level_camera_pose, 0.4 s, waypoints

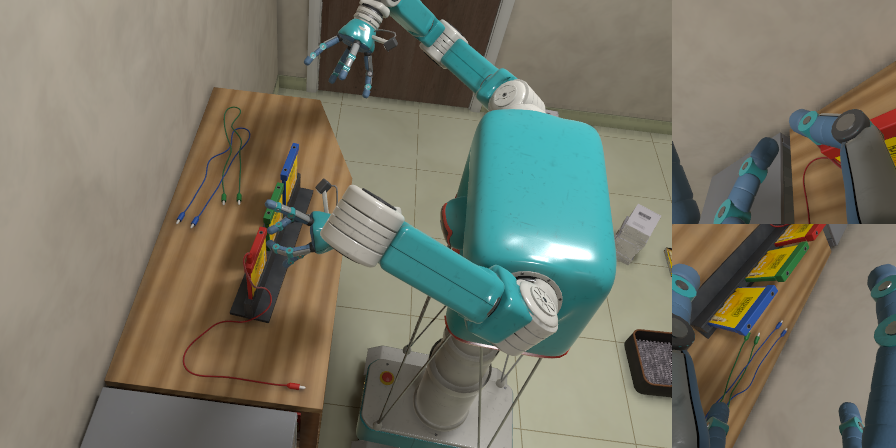R 55 845 1094, -43 64 -63, -90 -39 21, 126, tips 0 -73 123, 72 0 123, 0 72 123, -72 0 123. L -63 936 716, -98 17 -3, -3 0 100, 16, tips 0 14 123, 96 0 109, 0 -15 123, -93 0 111. Base. Camera 1196, 5 78 63, 100 -6 0
R514711524457564437410461521126t500500500i500500500m500500500r500500500 L484734429402517497497500600016t500500500i500500500m500500500r500500500 B500500500

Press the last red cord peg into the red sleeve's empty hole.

L484734429402517497497499600016t500501501i499500501r497500497 B500500503
